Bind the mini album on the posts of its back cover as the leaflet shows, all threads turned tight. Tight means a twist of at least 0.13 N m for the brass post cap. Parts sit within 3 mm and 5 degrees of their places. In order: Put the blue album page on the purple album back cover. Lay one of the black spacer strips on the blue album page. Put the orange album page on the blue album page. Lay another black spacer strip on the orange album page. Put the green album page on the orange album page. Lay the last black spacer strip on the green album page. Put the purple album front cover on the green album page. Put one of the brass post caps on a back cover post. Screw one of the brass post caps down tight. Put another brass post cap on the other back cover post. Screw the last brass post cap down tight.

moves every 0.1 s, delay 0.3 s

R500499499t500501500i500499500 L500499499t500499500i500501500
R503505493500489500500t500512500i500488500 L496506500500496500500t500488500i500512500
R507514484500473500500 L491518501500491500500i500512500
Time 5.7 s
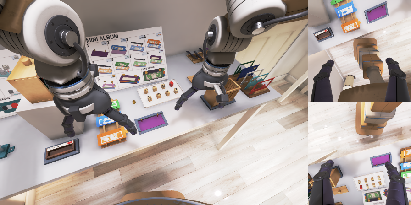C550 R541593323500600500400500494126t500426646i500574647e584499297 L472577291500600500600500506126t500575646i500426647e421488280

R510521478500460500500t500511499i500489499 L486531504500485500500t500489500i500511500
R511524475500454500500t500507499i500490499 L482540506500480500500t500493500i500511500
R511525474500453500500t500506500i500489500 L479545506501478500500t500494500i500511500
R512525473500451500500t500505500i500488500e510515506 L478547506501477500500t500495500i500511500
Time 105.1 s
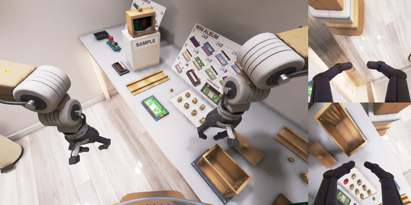C550 R554614305500600500400500508022t500480647i500519647e602521302 L450628298501600500401501486032t500524630i500476631e403533294

R555501506500513499500
R554501505501513499500
R554502505501512499500
R554502505500512499500
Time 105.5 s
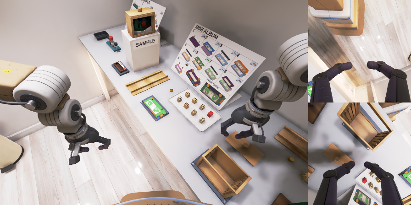C550 R575615308499600500403499525022t500480647i500519647e621524290 L449628298500600500401501486032t500524630i500476631e402533294

R554501504500513499500
R553501503500513499500
R555501502500513499500
R554501501501513499500e509504481
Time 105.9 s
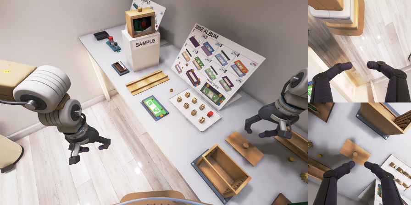C550 R598617311499600500409499542022t500480647i500519647e634528276 L449628298500600500401500486032t500524630i500476631e402533294

R555502500501513499500
R554502499500512499500
R554502498500512499500
R554501496500513498500
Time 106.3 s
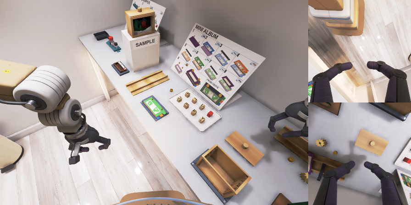C550 R621618312499600500419499558022t500480647i500519647e640531266 L449628299500600500401500486032t500524630i500476631e402533294

R553501495500513498500
R553502495500513498500
R553502495501512498500
R551504495501512499500
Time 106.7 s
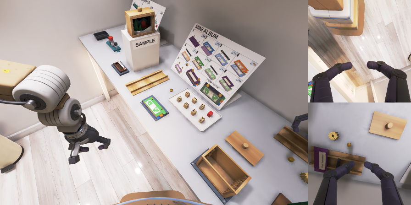C550 R643619312499600500430499571022t500480647i500519647e642533261 L449627299500600500401500486032t500524630i500476631e402533294

R542516496500510499500
R530528498500506498500
R515530500500503498500
R504524500
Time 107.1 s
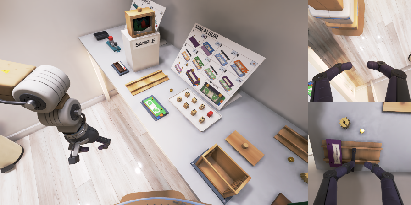C550 R666621309498600500444499583022t500480647i500519647e640535266 L449627299500600500401500486032t500524630i500476631e402533294

R498514500501500499500
R497507500
hold
hold
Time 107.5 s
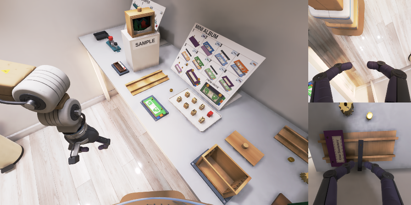C550 R674633308499600499450500586022t500480647i500519647e635542274 L449627298500600500401500486032t500524630i500476631e402533294

hold
hold
hold
hold
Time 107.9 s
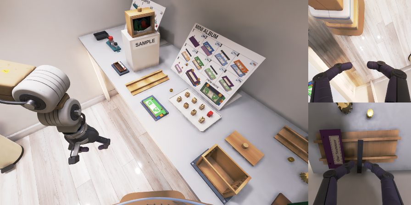C550 R674635309500600500449500586022t500480647i500519647e635544274 L449627299500600500401500486032t500524630i500476631e402533294

R498498498
hold
R498497498
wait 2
R498498498
R497499498
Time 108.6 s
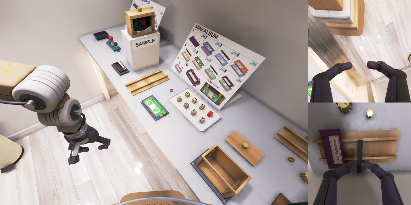C550 R674635309500600500449500586022t500480647i500519647e636543274 L449627298500600500401500486032t500524630i500476631e402533294

R493505495
R489511492
R490512493
R493509495
R495505497
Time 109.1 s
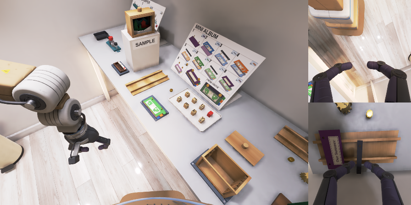C550 R673636309500600500449500586022t500480647i500519647e636543273 L449627298500600500401500486032t500524630i500476631e402533294

R496502498
hold
hold
R499498498
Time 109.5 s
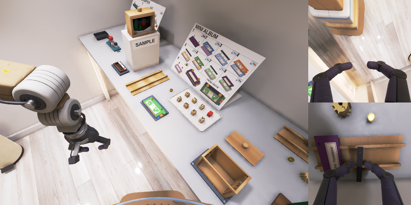C550 R670641307500600500449500586022t500480647i500519647e638544270 L449627299500600500401500486032t500524630i500476631e402533294

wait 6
R498499499
R498501498
R498503498
R498504498500501500500
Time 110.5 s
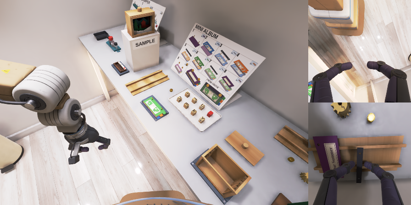C550 R670641307500600500449500586022t500480647i500519647e638544269 L449627299500600500401500486032t500524630i500476631e402533294

R499504499
R499503499
R499502498
hold
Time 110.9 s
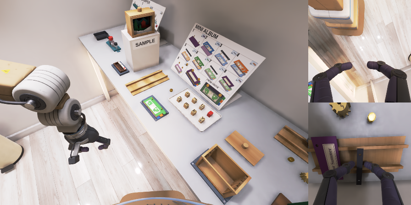C550 R670643307500600500450500587022t500480647i500519647e638545270 L449627299500600500401500486032t500524630i500476631e402533294

hold
Rt500506500i500495500
R498498499
Rt500506500i500495500
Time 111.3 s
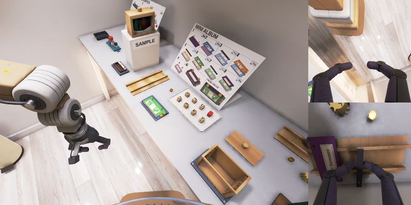C550 R670645307500600500450500587022t500480647i500519647e637547270 L449627299500600500401500486032t500524630i500476631e402533294

Rt500504500i500494500
Rt500504498i500495498
Rt500505497i500493496
hold
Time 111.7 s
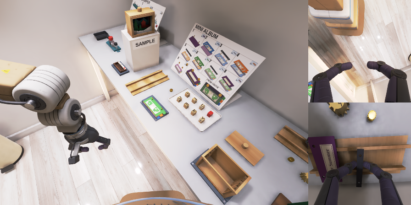C550 R670645307500600500450500587013t500485647i500515647e637547270 L449627299500600500401500486032t500524630i500476631e402533294

Rt500507498i500491497
hold
hold
hold
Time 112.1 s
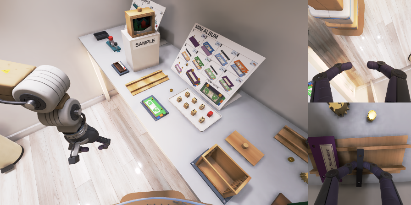C550 R670645307500600500450500587012t500486646i500515646e637547270 L449627299500600500401500486032t500524630i500476631e402533294

R498485499
R495473501500499500500
R482471508500493500500
R468476515500487500500
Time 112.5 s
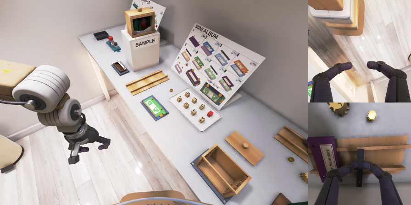C550 R670644307500600500450500587012t500487646i500515647e637547270 L449627299500600500401500486032t500524630i500476631e402533294

R457482522500483500500
R452485525500482500500
R449487526500481500500
R450487524500481500500
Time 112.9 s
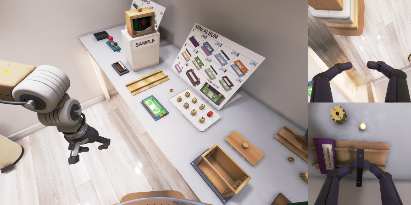C550 R662634312500600500440500580012t500487646i500515647e639541268 L449627299500600500401500486032t500524630i500476631e402533294

R449487521500480500500
R447487518500480501500
R444487512499479501500
R444488507500479501500
